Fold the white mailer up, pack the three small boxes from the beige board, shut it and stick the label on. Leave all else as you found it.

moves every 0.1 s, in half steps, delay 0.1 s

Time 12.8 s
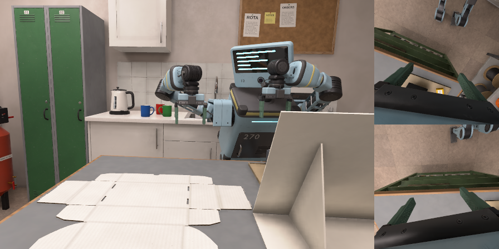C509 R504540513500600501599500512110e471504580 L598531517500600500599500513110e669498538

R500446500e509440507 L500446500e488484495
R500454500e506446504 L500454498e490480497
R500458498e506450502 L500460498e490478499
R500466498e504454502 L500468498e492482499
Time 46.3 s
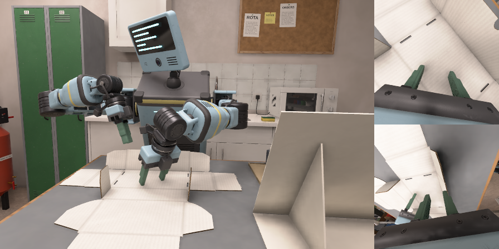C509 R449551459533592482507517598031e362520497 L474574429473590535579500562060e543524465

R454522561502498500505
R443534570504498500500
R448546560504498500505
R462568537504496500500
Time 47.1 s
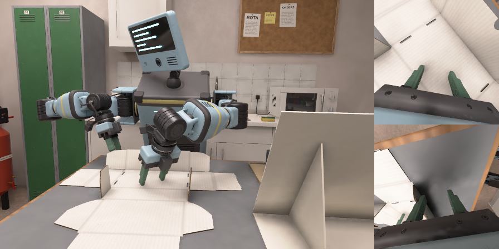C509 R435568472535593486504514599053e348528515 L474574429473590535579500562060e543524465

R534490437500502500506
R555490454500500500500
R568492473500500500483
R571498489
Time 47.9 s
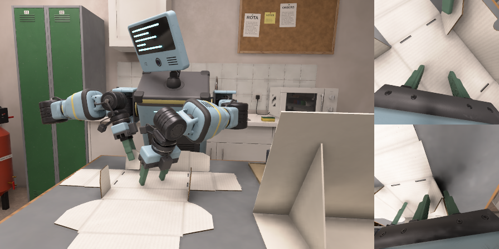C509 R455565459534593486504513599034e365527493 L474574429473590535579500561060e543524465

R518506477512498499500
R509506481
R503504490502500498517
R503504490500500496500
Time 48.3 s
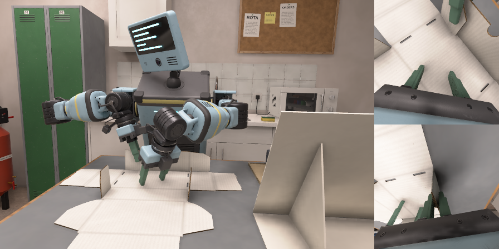C509 R460566456534594492503507600013e370527489 L474574429473590535579500561060e543524465

R503504484498500494526
R505504482496500494500
R505504482495500492520
R505504484495502492500
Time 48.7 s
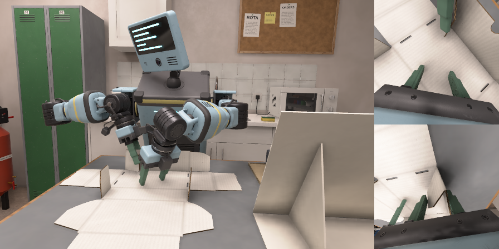C509 R461567454537592491504509600047e370529489 L474574429473590535579500561060e543524465

R503504484496502494520 L498520504
R505504482496500494500 L498500504
R505504484496500494483 L502480504498506500491
R504502498500500498500 L516470503484524503500
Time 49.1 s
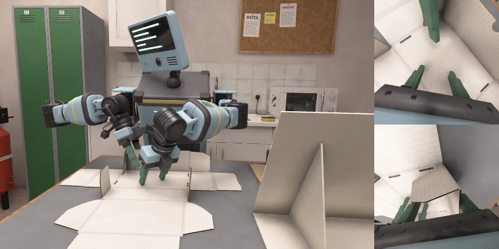C509 R462567450542590488505511599081e370531490 L474574429473590535579499561060e543524465

R501498512504500504468 L536470503470542506483
R501496520506498506500 L544474505465550509500
R501498520506498506473 L548474505465548509488
R499498518507498508500 L559468510466538506500
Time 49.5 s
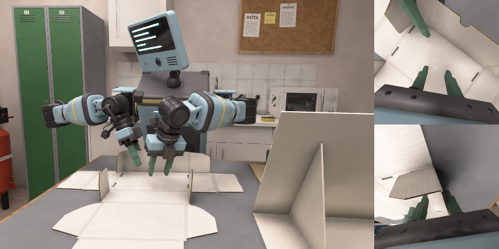C509 R462567452541591489504510599041e370530489 L480568430478594525592512538041e552519465

R499498518507498508473 L568460519470522506496
R501496520507500508500 L568454529484488507500e602468527
R501498520507500508500 L561456536500456506497
L555460536508440505500
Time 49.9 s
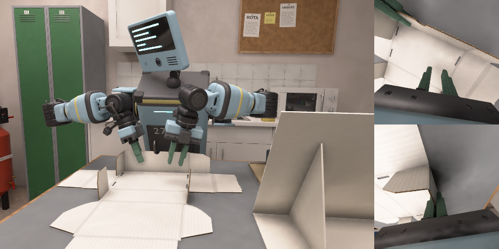C509 R462566455536593494503506600003e372529488 L493560434476597508595522522025e572513469

R498504504 L549462537512438505500
L545468543512438505500
L542476549512438505505
L534488558512438505500
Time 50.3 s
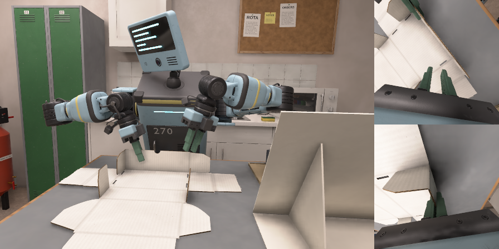C509 R462566457536593495503504600003e372528488 L504551443469595502575523563022e589509477

L528496562512438505506e553486542
L527500566512438505500
L525500568512438505505
L525502570512438505500
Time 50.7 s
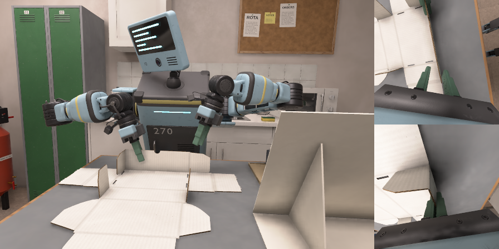C509 R462566457536593495503504600003e372529488 L510550456466594494538519591030e601507487

L523502565510442505500
L513502541508464501500
L505500514504486500500
hold
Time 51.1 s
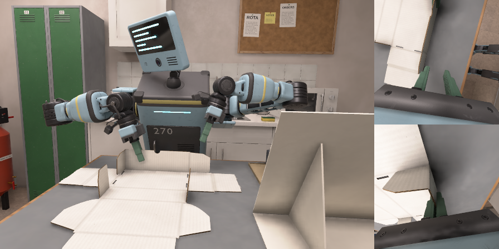C509 R462566457536593495503504600003e372529488 L515550469466593487500513599035e608506494

hold
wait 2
L500500500
L500500502
hold
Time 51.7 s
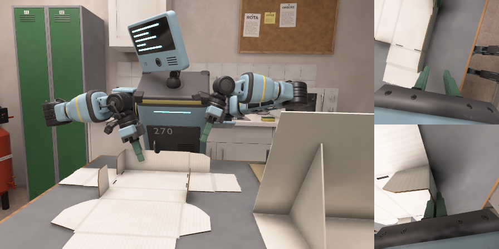C509 R462566457536593495503504600003e372529488 L515550469466593488499513599035e608506494

hold
hold
L500530496500500500503e502510498
L499562492500502500505e504522496
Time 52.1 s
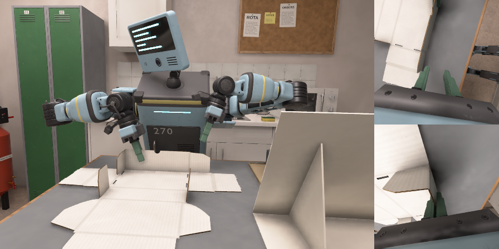C509 R462566457536593495503504600003e372529488 L515550469466593488499513599035e608506494

L499576490e501532492
L499572486500502500512e499534490
L499548464e495522488
L498522440500500500518e487512483
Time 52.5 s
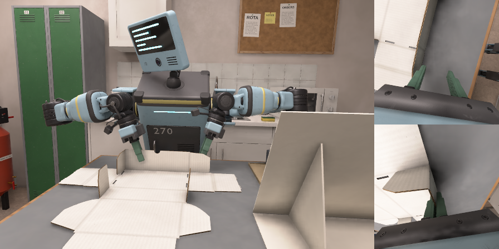C509 R462566457536593495503504600003e372528488 L515566466466593489501512599052e608512492

L481510433e470502470
L464512440500500500507
L443508460
L430504479498500500482
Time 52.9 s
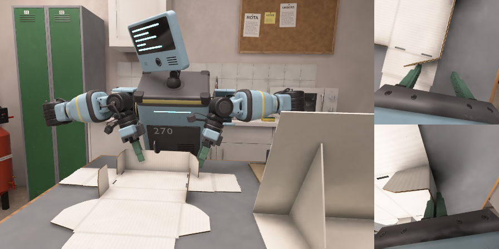C509 R462566457536593495503504600003e372528488 L510568453466593489501512599073e602513486

L429500495
L434496503500500502469
L446492508e456484477
L459492511502500500471e465486482
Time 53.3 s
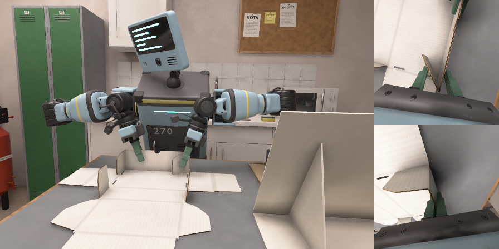C509 R462566457536593495503504600003e372528488 L495568452466593489501512599034e590512477

L472492506508502499500e471496486
L482494499512502501500e479504489
L488494495e488498495
L494494494502500502500e496498498
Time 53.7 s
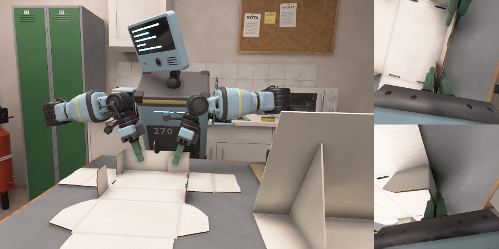C509 R462566457536593494504505600003e371528488 L490567453466594495502506600012e584511474

hold
L500498496
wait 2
R500504504494496502500 L504496494498500500521
R500504506486498503500e494490504 L507496489498500498540
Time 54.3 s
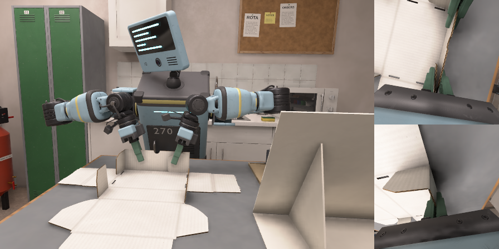C509 R462566457536593494504505600003e372528488 L489566453466594495502506600012e583511474

R500504506482500503500 L511496489500498496534
R500502504482500505500 L516496493500498494540
R498502502482500505500 L524494494499500492500
R498504502482500505500 L532494496499500492533
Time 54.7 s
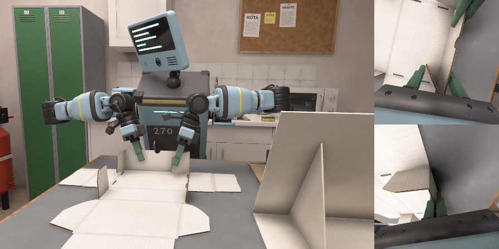C509 R462566458536592483504517599003e369527490 L491566451469595495501506600062e583510474

R498504502482502505500 L540492497499500492500
R498504502484502505510 L542486497499500490500
R498502500490502505500 L536454497501500484500
R500500500496500502515 L526426492499504480493
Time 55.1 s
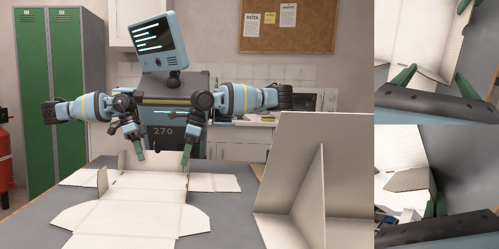C509 R462567458535589471504530595009e368528491 L499563450475597494502507600095e587508477

L512436471499524482500
R496494502502502502514 L504466450499546488491e467484488
R487458509511506511500 L500490438500558494500
R477420514517510519508 L497500436500560496494
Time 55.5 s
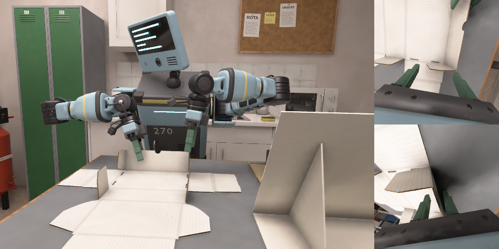C509 R462566459533589470504531595038e368527491 L503551444486599496520506598082e582502476

R474420500523524518500 L497504436500560496500
R474442476525542516500e533444480 L495504436498560496493
R479468455525554510500e536462477 L495504434498560496500
R482486443523560508500 L495506434498562496494
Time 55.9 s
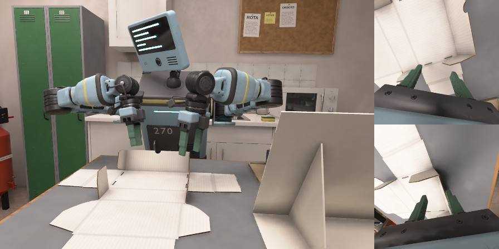C509 R456552458517596479518517597046e373515487 L502552431489599502560505580069e573505471

R482496437523562506500 L495506434498562496500
R484496437521562507500 L495506436500560496493
R484496437521562507500 L495504436500560496500
R484496439521558507500e545484481 L496504438498558496494
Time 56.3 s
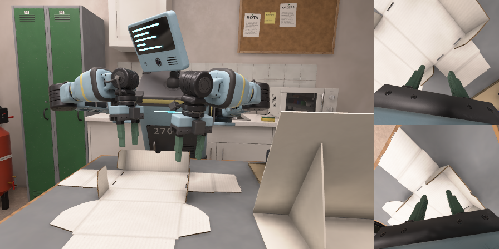C509 R453550445505600492559504581046e382512482 L502553417494600507589503545056e559508467

R486498451516548505500 L496504450498548498500
R489498465510536503500 L497504462498536498500
R492498470508530503500 L498502468498530498500
R494498470508528503503 L496502470498528498500
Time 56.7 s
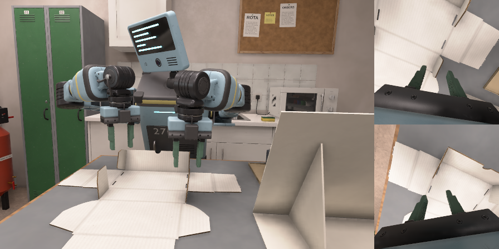C509 R450549434500600504584498554046e390510479 L501553406498600508599501511050e543509466

R491498461512538503500e539490487 L498502478498520498500
R486498447516550505503e557476486
R486496447516552505500e563480486
R489496453514546505500
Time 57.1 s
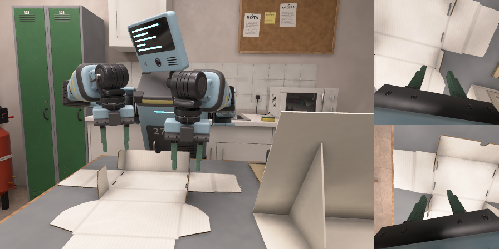C509 R447549425499599514596497528050e399507476 L501554402500600508600500497050e531510468

R489500459514540505500
R492502469510530503500
hold
hold
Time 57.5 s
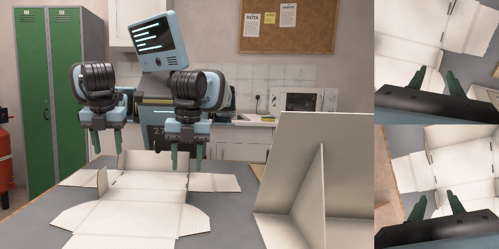C509 R445549416502597524600499498050e414507473 L501554402500600507600500497050e531510468

R498498500
hold
hold
hold
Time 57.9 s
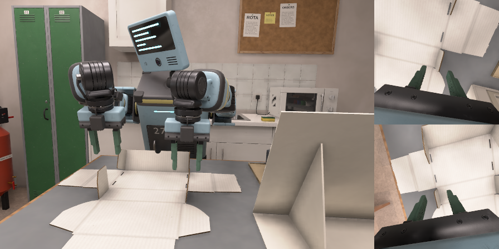C509 R445548416502597524600499497050e415507473 L501554402500600507600500497050e531510468

hold
R500498502
hold
hold
hold
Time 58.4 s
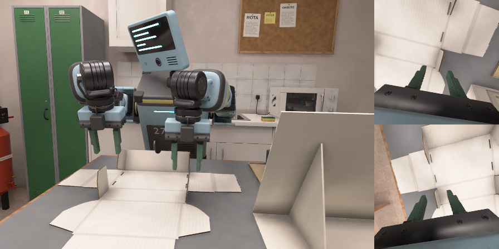C509 R445548416501597524600499497050e414507473 L501554402500600507600500497050e531510468

L500522500500500500492
L502546500500500500485
L504556498
L502550498500502500500
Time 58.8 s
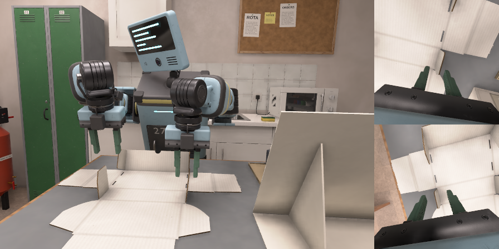C509 R445548416502597524600499497050e414507473 L501560402500600507600500497035e534512467

R500500502 L500532500
hold
hold
R500500500500502500500 L500500500500500500465
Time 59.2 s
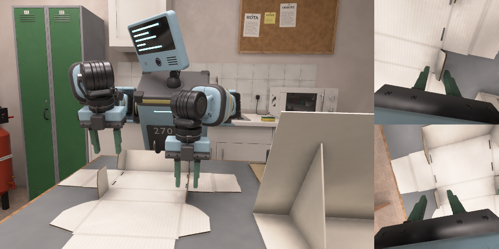C509 R445548416501597524600499497050e414507473 L501565401500600507600500496035e536516466

hold
hold
hold
hold
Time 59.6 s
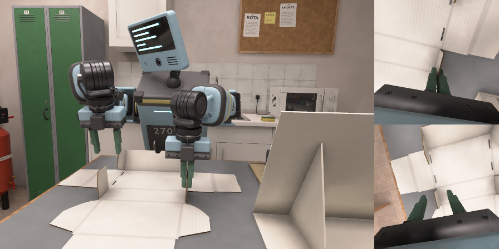C509 R445548416502597524600499496050e414507473 L501565401500600507600500496003e536516466

hold
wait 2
L500496502490500501500
L502492506480500499500
L503490508476500502500
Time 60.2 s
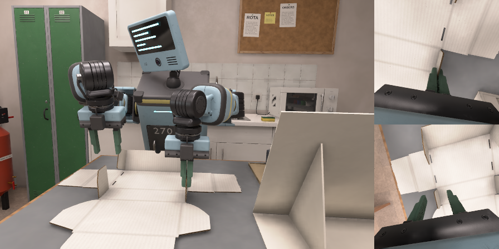C509 R445548416502597524600499496050e414507473 L501565402500600502600500496002e539515466

L503490510472500502500
L501488512466500502500e581476510
L501488514464500501500e571474513
L501490516464500501500e561480514
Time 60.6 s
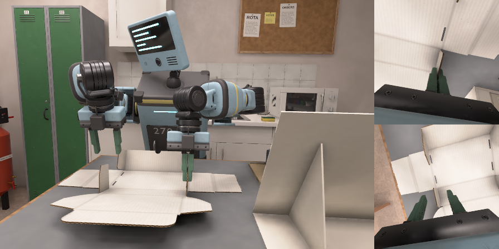C509 R445548416502597524600499496050e414507473 L502562404500598481600500497002e557511466

L501492516464500501500e553482514
L501494518464500503500
L501496518464500503500
R500504500500500500493 L501496518464500501500
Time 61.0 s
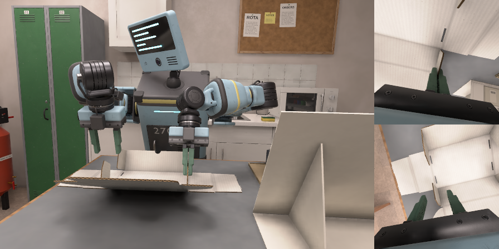C509 R445548417502597524600499496050e414507473 L502560408498590456600500497002e569507469

R498524504 L501498518466500500500
R497544508500500502487 L501500516468500500500
R495554510 L501502510480500499500
R495550510502502500500
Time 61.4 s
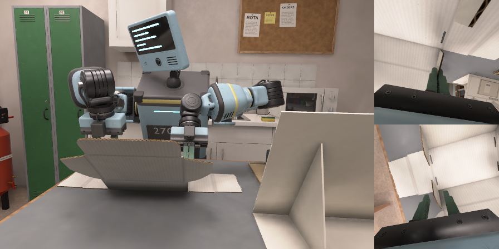C509 R445554418501597524600500496035e410510473 L502559412498576435600500497002e575505472

R496532506
hold
R502500500
R502500500500500500465
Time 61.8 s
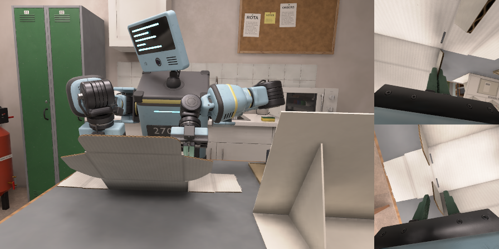C509 R444560419501597524600500495035e407513473 L502559412498576435600500497002e576505472

hold
hold
hold
hold
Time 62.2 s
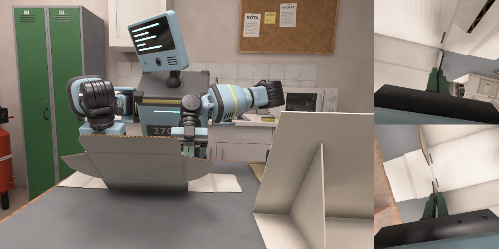C509 R445560419502597524600500495004e407513473 L502559412497576435600500497002e576505472

hold
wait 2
L502504500504500498511
R496500498496502502500 L502504502506500498523
R498502504484502501500 L502504502508498499500
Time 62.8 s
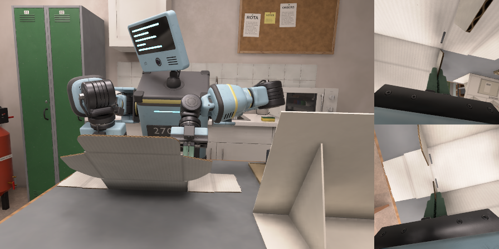C509 R445560419501597525600500496002e407513473 L502559412497576435600500496004e576505472

R499504512470500502500e427486519 L500500504506498500509e496500498
R499504516464500503500e420484526 L499502516506500500500e500494502
R499504516466502502500e432486527 L500506526506500500503
R501508516466500502500 L502508530506500500500
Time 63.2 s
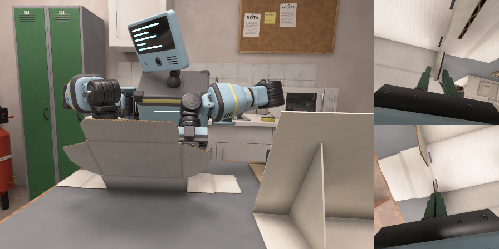C509 R444560421500600508600501495002e395511477 L502560414498579439600500496028e576505472

R501506516466500502500 L502506532506500500504
R499508516466500502500 L502508532506500500500
R499510516466500502500 L502510532506500500503
R501512516466500502500 L500510532506500500500
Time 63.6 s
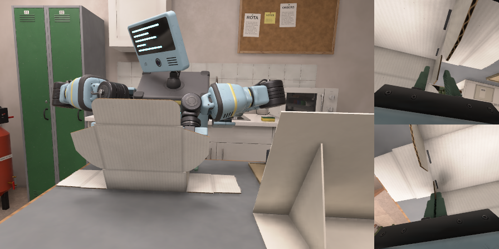C509 R445561425499599483600501495002e384510482 L502561421498582442600500497035e577505473

R501512514466500502500 L500508530506500500504
R501512512466498502500 L500508530506500500500
R499512512466498502500 L502508532506500500503
R499514512466500502500 L502508532506500498500
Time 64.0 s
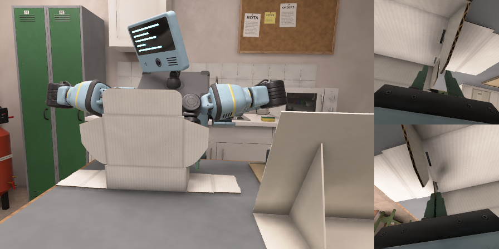C509 R445564428498591459600500495002e377511486 L502563427498584446600500497042e578505473

R501514512468500502500e485506509 L502508530506500500500
R501510508480500501500 L499506518
R500506504492500501500 L500502506
R500508500
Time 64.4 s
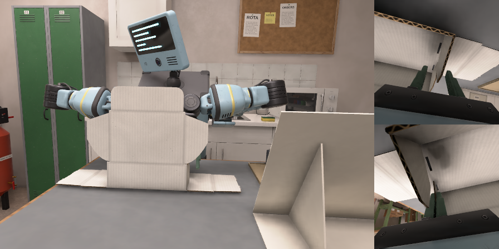C509 R445565430497581441600500495002e373512488 L502564433498586449600500497045e579505473

hold
L500502502500500498485
L495514520
L493528537500500500478
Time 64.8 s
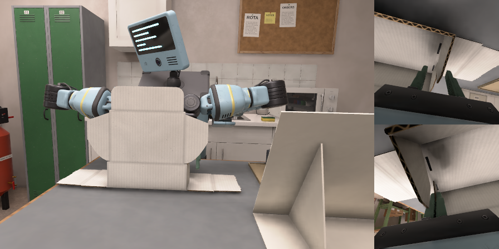C509 R445565430497580440600500495002e373512488 L502565433498586449600500497038e579505473

L494532528
L499528508
L499520488
L498514476
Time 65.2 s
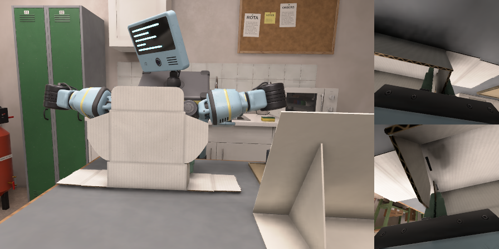C509 R445565430497580440600500496002e373512488 L501571439498586449600500497016e578508472

L498510472
L498512472
L498512470
L500512470498498500484
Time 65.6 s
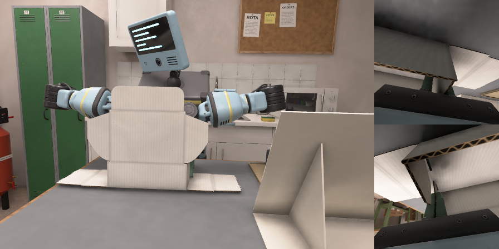C509 R445565431497580440600500495002e373512488 L501572434498586449600500496016e577509472

L501512480
L499508492498500500500
hold
hold
